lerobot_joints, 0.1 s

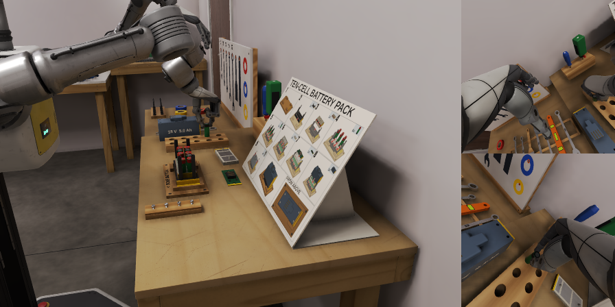R joints 108 14 -92 77 -107 59 -104, 587 219 72, 0 0 -100, 94 34 0, 5, tips 16 35 135, 17 65 136, 6 47 80, -11 43 71. L joints 58 78 -13 123 82 -103 52, 560 368 326, 0 0 -100, -100 0 0, 104, tips 9 10 133, 25 -112 135, 6 -113 135, -11 -113 131. Torso joints 639. Base. Camera 419 -1038 448, 18 91 -36, 98 -21 -2
{"right_j1.pos": 107.8, "right_j2.pos": 13.8, "right_j3.pos": -92.5, "right_j4.pos": 77.1, "right_j5.pos": -106.5, "right_j6.pos": 58.8, "right_j7.pos": -104.2, "right_grip.pos": 5, "right_thumb_x.pos": 15.9, "right_thumb_y.pos": 34.6, "right_thumb_z.pos": 134.7, "right_index_x.pos": 16.8, "right_index_y.pos": 65.1, "right_index_z.pos": 135.9, "right_middle_x.pos": 6.3, "right_middle_y.pos": 47.4, "right_middle_z.pos": 79.8, "right_ring_x.pos": -10.9, "right_ring_y.pos": 43.3, "right_ring_z.pos": 70.7, "left_j1.pos": 57.8, "left_j2.pos": 78.1, "left_j3.pos": -13.1, "left_j4.pos": 123.2, "left_j5.pos": 81.6, "left_j6.pos": -102.8, "left_j7.pos": 51.7, "left_grip.pos": 100, "left_thumb_x.pos": 8.8, "left_thumb_y.pos": 9.9, "left_thumb_z.pos": 133.1, "left_index_x.pos": 24.9, "left_index_y.pos": -112.5, "left_index_z.pos": 134.8, "left_middle_x.pos": 6.5, "left_middle_y.pos": -112.6, "left_middle_z.pos": 135.3, "left_ring_x.pos": -11.4, "left_ring_y.pos": -113.3, "left_ring_z.pos": 131.3, "t1.pos": 639.0, "forward.pos": 0.0, "left.pos": 0.0, "turn_left.pos": 0.0}

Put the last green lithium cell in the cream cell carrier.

{"right_j1.pos": 107.8, "right_j2.pos": 13.8, "right_j3.pos": -92.5, "right_j4.pos": 77.1, "right_j5.pos": -106.5, "right_j6.pos": 58.7, "right_j7.pos": -104.2, "right_grip.pos": 0, "right_thumb_x.pos": 17.9, "right_thumb_y.pos": 50.6, "right_thumb_z.pos": 128.7, "right_index_x.pos": 19.1, "right_index_y.pos": 50.3, "right_index_z.pos": 130.4, "right_middle_x.pos": 7.3, "right_middle_y.pos": 47.3, "right_middle_z.pos": 76.0, "right_ring_x.pos": -10.9, "right_ring_y.pos": 43.3, "right_ring_z.pos": 68.0, "left_j1.pos": 57.8, "left_j2.pos": 78.1, "left_j3.pos": -13.1, "left_j4.pos": 123.2, "left_j5.pos": 81.6, "left_j6.pos": -102.8, "left_j7.pos": 51.7, "left_grip.pos": 100, "left_thumb_x.pos": 8.8, "left_thumb_y.pos": 9.9, "left_thumb_z.pos": 133.1, "left_index_x.pos": 24.9, "left_index_y.pos": -112.5, "left_index_z.pos": 134.8, "left_middle_x.pos": 6.5, "left_middle_y.pos": -112.6, "left_middle_z.pos": 135.3, "left_ring_x.pos": -11.4, "left_ring_y.pos": -113.3, "left_ring_z.pos": 131.3, "t1.pos": 639.0, "forward.pos": -0.2, "left.pos": 0.0, "turn_left.pos": 0.0}
